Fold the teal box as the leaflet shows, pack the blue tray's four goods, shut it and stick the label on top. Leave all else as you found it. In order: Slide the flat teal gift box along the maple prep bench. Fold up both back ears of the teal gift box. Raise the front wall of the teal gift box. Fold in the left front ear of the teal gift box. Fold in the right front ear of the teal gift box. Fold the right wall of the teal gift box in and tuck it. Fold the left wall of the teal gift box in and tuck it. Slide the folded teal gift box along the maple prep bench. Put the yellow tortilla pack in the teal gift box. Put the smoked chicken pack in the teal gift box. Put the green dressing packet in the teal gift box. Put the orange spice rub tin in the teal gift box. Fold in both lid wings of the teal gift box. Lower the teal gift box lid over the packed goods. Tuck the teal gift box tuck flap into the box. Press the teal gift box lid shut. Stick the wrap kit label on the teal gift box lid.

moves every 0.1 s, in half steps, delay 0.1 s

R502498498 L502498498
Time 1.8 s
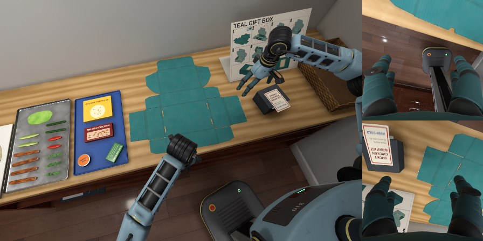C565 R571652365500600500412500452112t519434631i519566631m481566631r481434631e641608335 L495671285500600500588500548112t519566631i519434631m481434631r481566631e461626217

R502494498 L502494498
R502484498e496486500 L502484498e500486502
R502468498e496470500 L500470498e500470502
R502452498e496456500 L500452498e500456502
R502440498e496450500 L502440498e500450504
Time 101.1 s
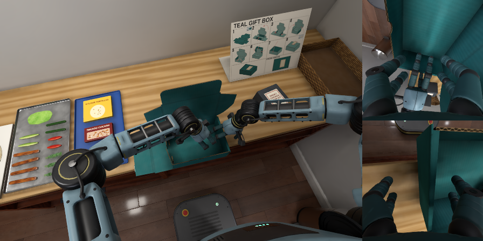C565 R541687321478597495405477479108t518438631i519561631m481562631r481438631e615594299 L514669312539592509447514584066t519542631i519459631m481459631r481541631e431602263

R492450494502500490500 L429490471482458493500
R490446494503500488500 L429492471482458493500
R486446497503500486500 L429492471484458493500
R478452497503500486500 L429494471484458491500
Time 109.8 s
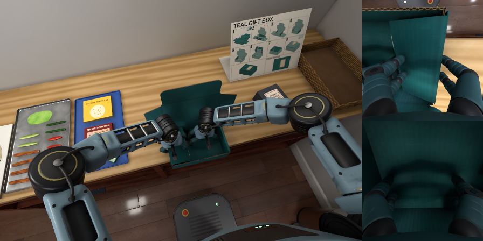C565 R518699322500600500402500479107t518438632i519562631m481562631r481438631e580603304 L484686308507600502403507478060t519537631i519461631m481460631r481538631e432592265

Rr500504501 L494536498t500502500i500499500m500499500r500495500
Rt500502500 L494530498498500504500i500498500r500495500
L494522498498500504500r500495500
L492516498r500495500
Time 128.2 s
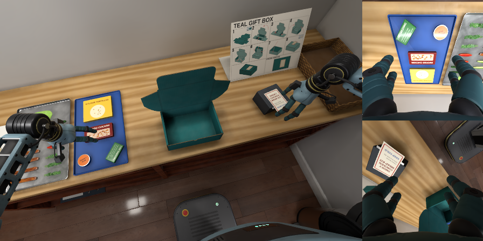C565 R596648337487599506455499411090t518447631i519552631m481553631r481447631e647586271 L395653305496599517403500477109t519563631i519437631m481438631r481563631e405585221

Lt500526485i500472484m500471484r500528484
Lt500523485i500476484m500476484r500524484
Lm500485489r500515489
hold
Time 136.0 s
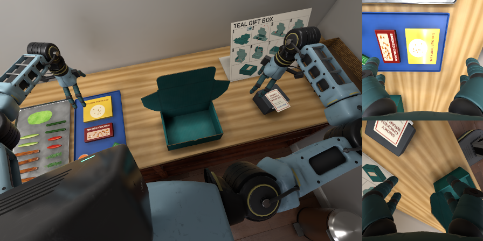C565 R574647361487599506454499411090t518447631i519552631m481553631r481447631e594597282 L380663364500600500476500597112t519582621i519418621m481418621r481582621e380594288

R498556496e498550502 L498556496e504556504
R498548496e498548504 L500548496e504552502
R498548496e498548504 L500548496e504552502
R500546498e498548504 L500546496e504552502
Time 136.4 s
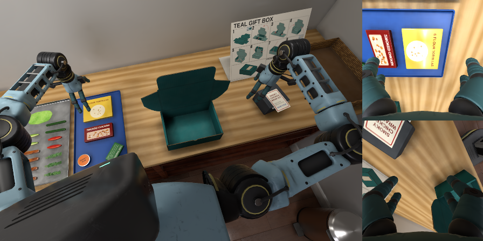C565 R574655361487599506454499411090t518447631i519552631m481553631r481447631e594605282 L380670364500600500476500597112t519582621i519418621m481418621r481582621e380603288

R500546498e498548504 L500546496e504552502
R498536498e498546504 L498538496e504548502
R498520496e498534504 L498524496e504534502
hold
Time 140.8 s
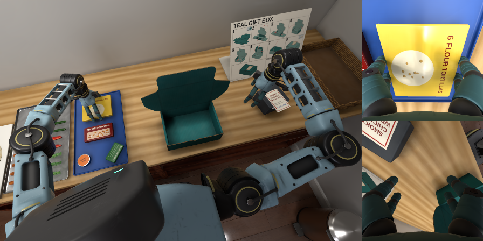C565 R574663361487599506454499411090t518447631i519552631m481553631r481447631e594614282 L381694364500600500475500597112t519571628i519429628m481429628r481571628e382620289

L509428478500474500500
L513440471500464500500
L514450467500456498500
L516456465500454498500
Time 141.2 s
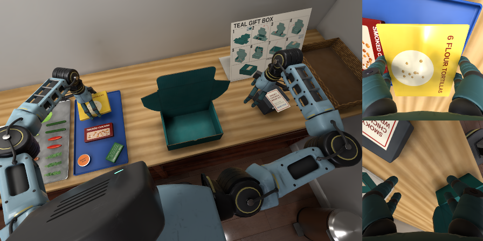C565 R574663361487599506454499411090t518447631i519552631m481553631r481447631e594614282 L383683361500600501459499591112t519571628i519429628m481429628r481571628e376612285

L516458463498452498500
L518462461498452500500
L518466461498450500500
L520474457500452500500
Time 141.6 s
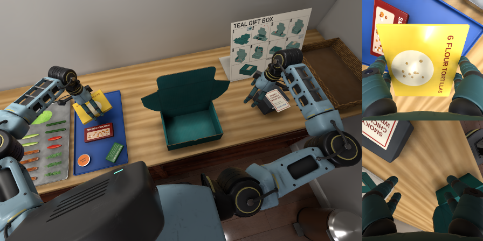C565 R574663361487599506454499411090t518447631i519552631m481553631r481447631e594614282 L386677355499600500435500576112t519571628i519429628m481429628r481571628e371606281

L522482455500452498500e479474475
L524488453500452498500
L524492451500452498500
L524494449498452498500
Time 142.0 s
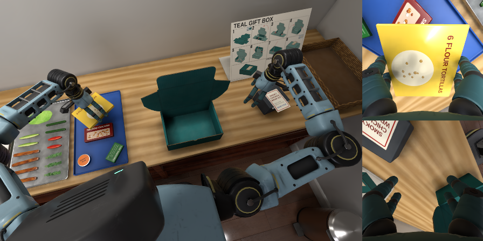C565 R574663361487599506454499411090t518447631i519552631m481553631r481447631e594614282 L390675348500600501416499554112t519571628i519429628m481429628r481571628e367602276

L524494449498452500500
L526494451498452500500
L526494451500452500500
L526494451500452498500
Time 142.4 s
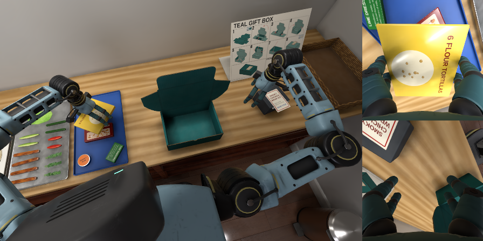C565 R574663361487599506454499411090t518447631i519552631m481553631r481447631e594614282 L395674340499600500404499528112t519571628i519429628m481429628r481571628e364600272

L524494449500452498500
L524494451500452498500
L522494453500454500500
L522494457498458500500
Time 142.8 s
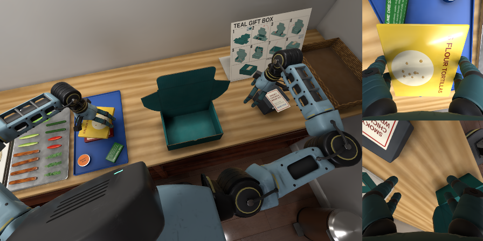C565 R574663361487599506454499411090t518447631i519552631m481553631r481447631e594614282 L399673331500600501400500497112t519571628i519429628m481429628r481571628e361598267

R500498498 L518494461498464498500e497484488
L515496469498472498500e498488490
L511496475500478498500
L507498484500486500500
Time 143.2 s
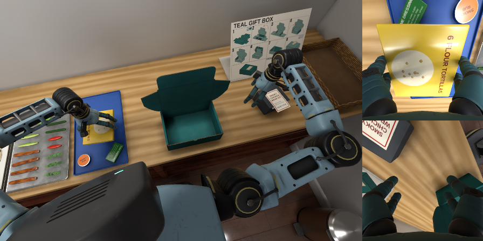C565 R574663361487599506454499411090t518447631i519552631m481553631r481447631e594614282 L402673326500600500402500481112t519571628i519429628m481429628r481571628e360596265

L504498490
hold
hold
hold
B499497500
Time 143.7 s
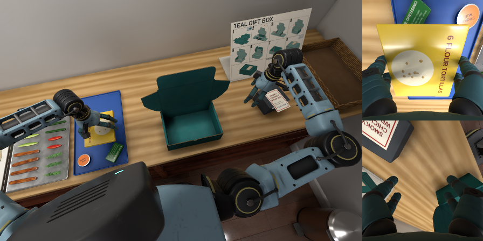C565 R574662361487599506454499411090t518447631i519552631m481553631r481447631e594614282 L403673325500600500402500478112t519571628i519429628m481429628r481571628e360596265

B495489500
B490476500
L506494496 B484463500
B480452500
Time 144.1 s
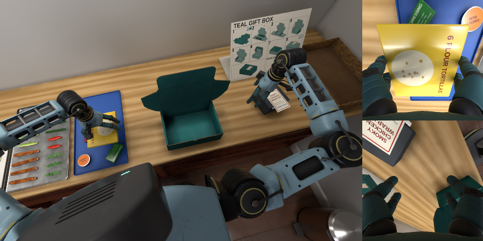C565 R585662359488599506454500411090t518447631i519552631m481553631r481447631e603614280 L413673323501600500402501478112t519571628i519429628m481429628r481571628e369596263

B476445499
B475442499
B475441499
B476444500
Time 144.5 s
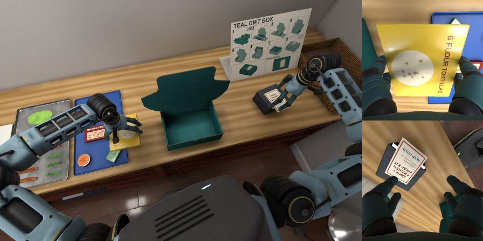C565 R609663355487599506454499411090t518447631i519552631m481553631r481447631e628614276 L437673319500600500402500478112t519571628i519429628m481429628r481571628e394596259

B478449500
B482458500
B487468500
B492481500
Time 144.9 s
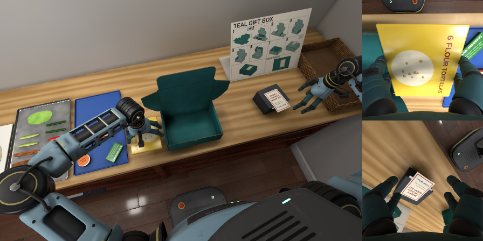C565 R629663351487599506454499411090t518447631i519552631m481553631r481447631e648614273 L457673316500600500402500478112t519571628i519429628m481429628r481571628e413596256

hold
hold
hold
hold
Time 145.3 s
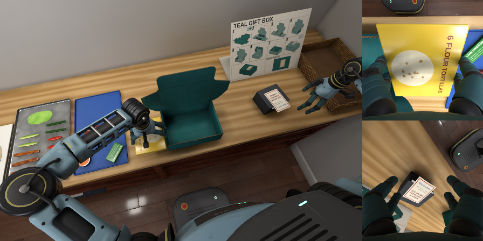C565 R629662351488599506454499411090t518447631i519552631m481553631r481447631e649614273 L457673316500600500402500478112t519571628i519429628m481429628r481571628e415596256

hold
hold
hold
hold
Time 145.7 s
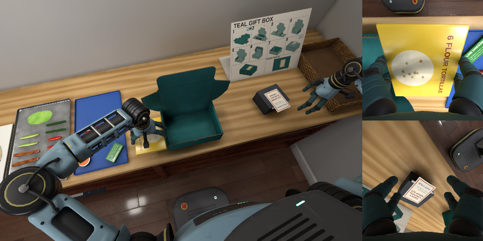C565 R630663351487599506454499411090t518447631i519552631m481553631r481447631e650614272 L458673316500600500402500478112t519571628i519429628m481429628r481571628e415596256

hold
L514498503
L535498512
L557498521
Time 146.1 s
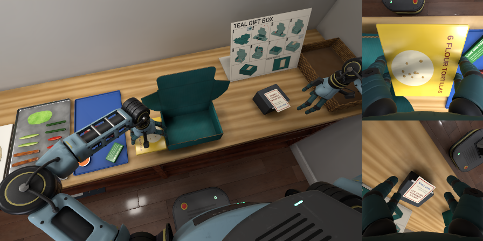C565 R630662351488599506454499411090t518447631i519552631m481553631r481447631e650614272 L460673317500600500402500478112t519571628i519429628m481429628r481571628e417596258

L569498529
L584498534t500484505m500523506r500478506
L596498540
L606498543
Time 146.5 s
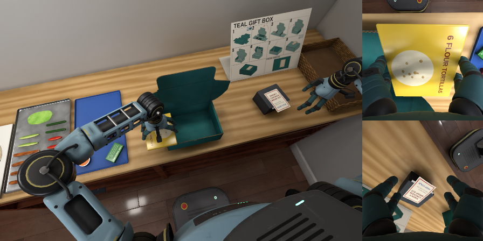C565 R630663351488599506454499411090t518447631i519552631m481553631r481447631e650614272 L473673323500600500402499478112t519570628i519429628m481429628r481571628e425595268

L610498545
L606498541
L596498540
L584498532
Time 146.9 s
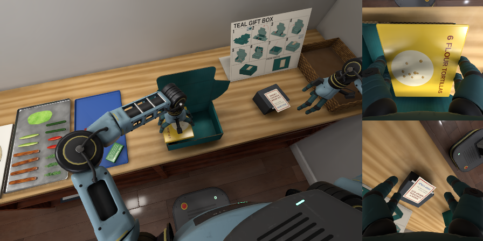C565 R630663351487599506454499411090t518447631i519552631m481553631r481447631e650614272 L493673332499600499402499478112t519570628i519429628m481429627r481571628e440597278

L569498527
L553498522
L539498514
L522498507
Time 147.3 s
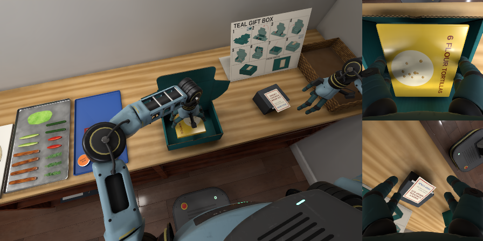C565 R630663351487599506454499411090t518447631i519552631m481553631r481447631e650614272 L502673335500600500402500478112t519570628i519429628m481429627r481571628e449599283

L510498502
hold
hold
hold
L500514494
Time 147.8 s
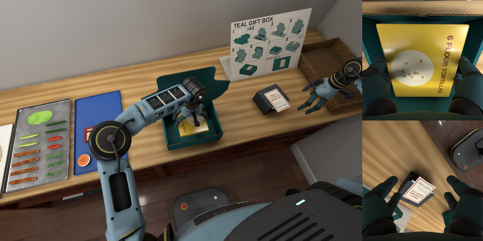C565 R630662351487599506454499411090t518447631i519552631m481553631r481447631e650614272 L503673336500600500402500478112t519570628i519429628m481429627r481571628e450599284

L500532492
L500556492
L498570494
L498578496e515536511
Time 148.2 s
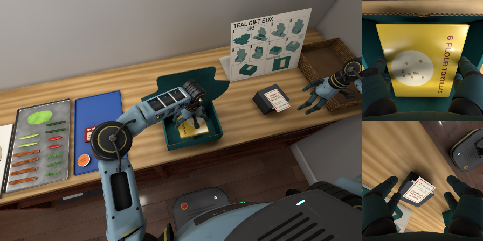C565 R630663351487599506454499411090t518447631i519552631m481553631r481447631e650614272 L504680335500600500402500478112t519570628i519429628m481429627r481571628e451602285

L498578498e517538511
L498570500e516534509
L498560500
L498546502
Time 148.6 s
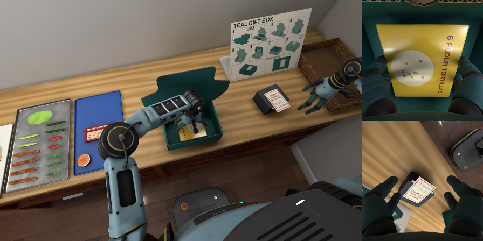C565 R630662351487599506454499411090t518447631i519552631m481553631r481447631e650614272 L504694336500600500402500478112t519570628i519429628m481429627r481571628e453608286

L498534502
L498518502
hold
hold
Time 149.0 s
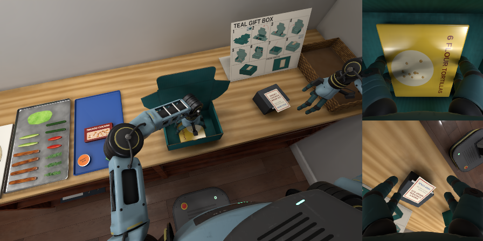C565 R630663351487599506454499411090t518447631i519552631m481553631r481447631e650614272 L503699336500600500402500478112t519570628i519429628m481429627r481571628e454611287

L498498498
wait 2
Lt500492503i500512504m500512504r500489504
Lt500499500i500501500m500499500r500501500
Lt500502499i500498499m500498499r500502499
Lt500504498i500497498m500497498r500504498
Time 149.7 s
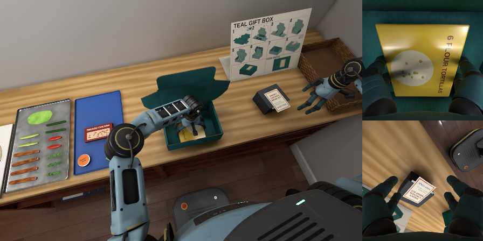C565 R630663351487599506454499411090t518447631i519552631m481553631r481447631e650614272 L503699336500600500402500478112t519572627i519427627m481427627r481572627e454611287

Lt500503498m500498498r500502498
hold
Li500498499r500501499
Lt500502499i500498499m500498500r500502499
Lt500502499i500498499m500498500r500503499
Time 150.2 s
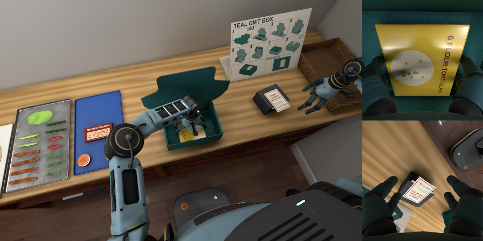C565 R630663351487599506454499411090t518447631i519552631m481553631r481447631e650614272 L503699336500600500402500478112t519576625i519423625m481423625r481576625e454611287

Lt500503499i500498499m500498499
L498488496r500502499
L498468498i500499499m500499499
L498442498
L500420498
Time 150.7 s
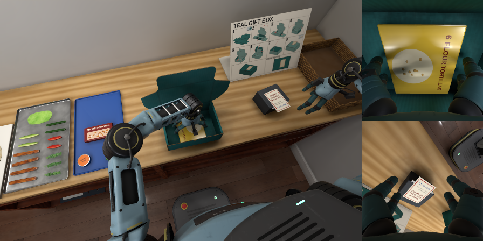C565 R630663351487599506454499411090t518447631i519552631m481553631r481447631e650614272 L503693337500600500402500478112t519578624i519422624m481422624r481578624e453609286

L494400494500502500500
L482386491500506500500
L457394480498514500500
L422422466498526500500
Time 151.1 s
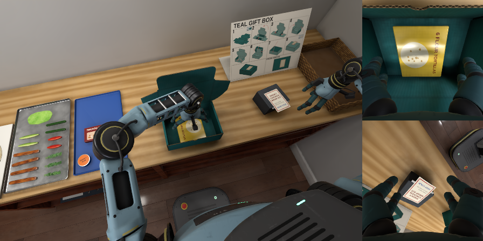C565 R630663351487599506454499411090t518447631i519552631m481553631r481447631e650614272 L501677336500600501402500481112t519578624i519422624m481422624r481578624e449600283

L392454455498536500500
L374480450500544500500
L368494452498546500500
L368502458498548500500
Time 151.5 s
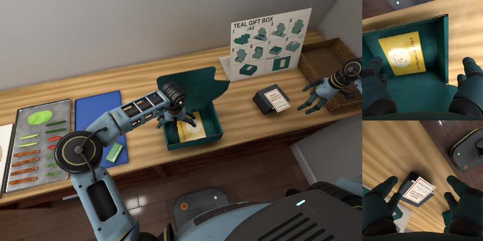C565 R630662351487599506454499411090t518447631i519552631m481553631r481447631e650614272 L482671328501600501400501504112t519578624i519422624m481422624r481578624e432596273

L372504468498548502500
L379506480498548502500
L385506491500548502500
L390508501498548500500
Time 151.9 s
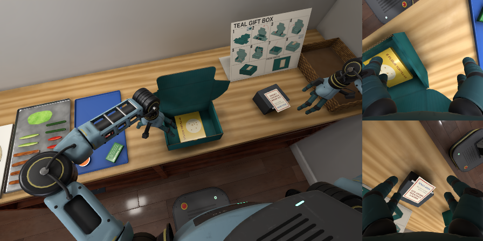C565 R630662351487599506454499411090t518447631i519552631m481553631r481447631e650614272 L462672324501600500405500532112t519578624i519422624m481422624r481578624e419599263

L392508509500548500500e473512469
L392510513500548502500
L390512513500548502500
L388512511500550502500
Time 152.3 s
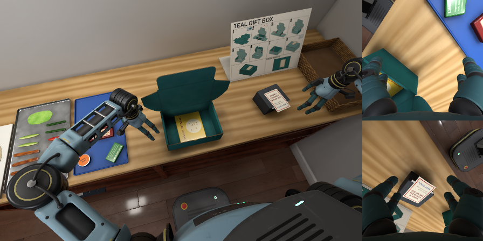C565 R630663351487599506454499411090t518447631i519552631m481553631r481447631e650614272 L441674327501600500420501560112t519578624i519422624m481422624r481578624e415601257

L382514510500548502500
L376516508502548502500
L372518506502548502500
L368520506502548502500
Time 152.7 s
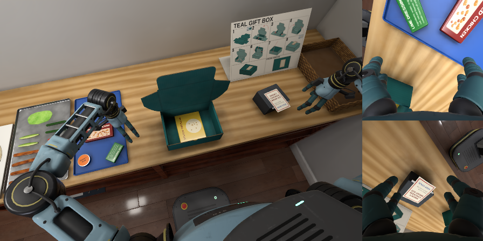C565 R630662351487599506454499411090t518447631i519552631m481553631r481447631e650614272 L423676328501600500438501578112t519578624i519422624m481422624r481578624e412605254

L370520506500548502500
L374520506500546502500
L386518503500542502500
L400516503502536502500
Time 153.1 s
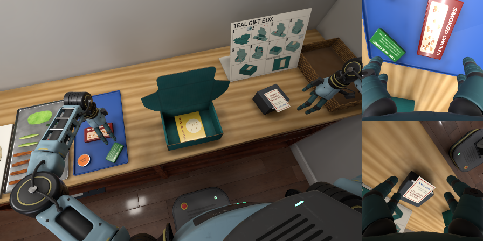C565 R630662351487599506454499411090t518447631i519552631m481553631r481447631e650614272 L402680330501600499461501592112t519578624i519422624m481422624r481578624e412610255

L420512502502530502500
L440510501502522502500
L460506500502514502500
L480502501
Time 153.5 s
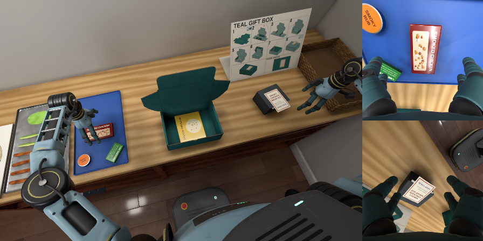C565 R630662351487599506454499411090t518447631i519552631m481553631r481447631e650614272 L389682330501600500476500597112t519578624i519422624m481422624r481578624e414613258

hold
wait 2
L500500496500500500500
hold
L500502496t500487507i500511507m500512507r500488507
